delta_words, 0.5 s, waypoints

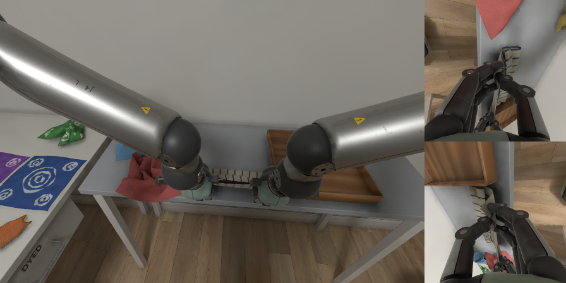R 145 487 353, -2 86 51, -13 50 -85, 0, tips 0 -8 145, 23 -6 144, 0 8 149, -23 -2 144. L -26 485 367, 12 86 49, 5 -50 86, 0, tips 0 8 146, 23 6 144, 0 -8 149, -23 2 145. Base. Camera 550, 0 65 76, 100 0 0

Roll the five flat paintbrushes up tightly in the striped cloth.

R right 2 up 17 away 23 tipnear 8 ccw 1 tipleft 1t500512494i500500500m500488495r500499499 L right 3 up 17 away 23 tipnear 8 cw 1 tipleft 1t500487494i500499500m500513495r500501500 B500500500
